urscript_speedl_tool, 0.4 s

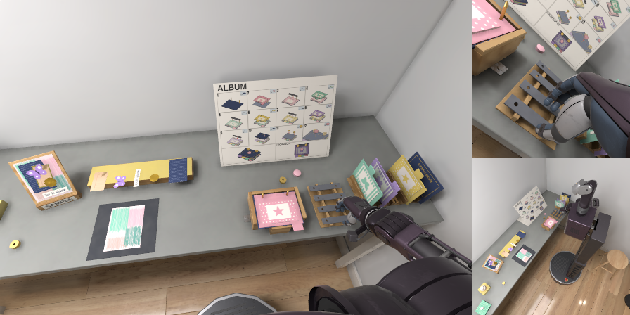R 327 686 277, -1 100 4, -12 -4 99, 27, tips 12 19 105, 20 59 105, 5 59 105, -8 34 56, -18 33 51. Base. Camera 1576, 0 81 59, 100 0 0

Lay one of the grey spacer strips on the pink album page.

speedl(in_tool([-0.002, -0.006, 0.062, 0.00, 0.00, 0.00]), a=5)
rq_move(170)
set_thumb([0.000, 0.000, 0.000])
set_index([0.000, 0.000, 0.000])
set_middle([0.000, 0.000, 0.000])
set_ring([0.000, 0.000, 0.000])
set_little([0.000, 0.000, 0.000])
set_base([0.000, 0.000, 0.000])
